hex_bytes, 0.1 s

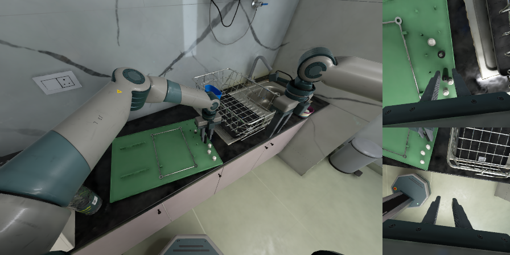R 321 406 367, 0 100 0, 87 0 50, 34. L 85 623 513, 0 100 0, 94 0 34, 34. Base. Head 0 46. Camera 1524, 0 72 69, 100 0 0

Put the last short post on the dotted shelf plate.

800800800800800800BB3800800800800800800BB3800800800800800
